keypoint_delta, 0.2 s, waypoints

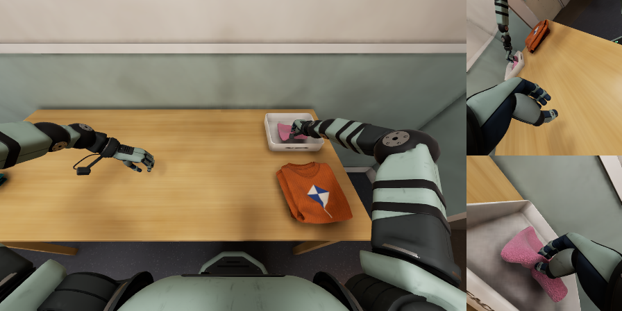R 312 561 580, 0 97 23, -1 -23 97, 5, tips 9 31 104, 18 48 105, 3 50 105, -11 45 103. L -329 485 312, -1 100 0, -98 -1 -18, 20, tips 12 -23 104, 18 -56 105, 4 -55 105, -11 -56 102. Base. Head 0 52. Camera 617, 0 79 61, 100 0 0

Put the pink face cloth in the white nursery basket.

R500505504499500494499504485t506520492i499489496m501494497r500498499 L500501499505499501496499500t500500500m499501501r500500500 B500501500
